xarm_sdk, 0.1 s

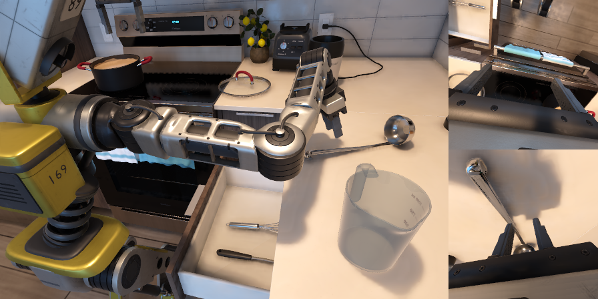R 322 -645 976, 13 -35 -93, 90 43 -3, 36. L 404 -4 1235, 0 0 -100, 0 100 0, 110. Camera -374 -545 1382, 78 26 -57, 26 -96 -8
right.set_servo_cartesian([321.6, -645.2, 975.8, -178.1, 21.7, 115.9])
right.set_gripper_position(276)
left.set_servo_cartesian([403.7, -4.1, 1235.2, -180.0, 0.0, -179.9])
left.set_gripper_position(850)

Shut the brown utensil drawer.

right.set_servo_cartesian([325.4, -589.0, 968.4, -176.8, 20.0, 115.0])
left.set_servo_cartesian([403.7, -4.0, 1235.3, -180.0, 0.1, -179.9])
